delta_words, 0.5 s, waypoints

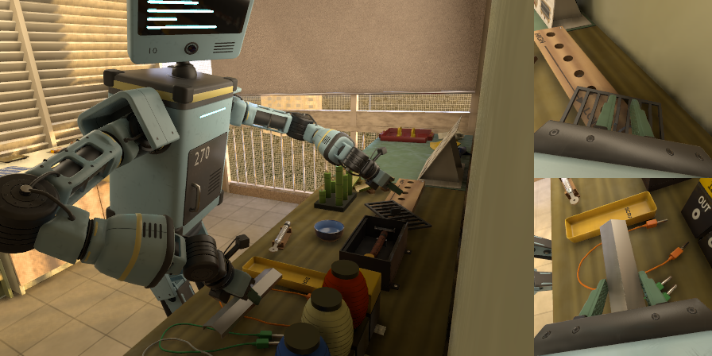R -85 525 700, 33 81 49, 83 -1 -55, 54. L 439 473 1189, 76 63 16, 20 0 -98, 26. Base. Camera 609, -2 32 95, 100 6 0

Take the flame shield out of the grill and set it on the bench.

R left 6 down 37 near 6 tipaway 0 close 10 L right 0 B500500500
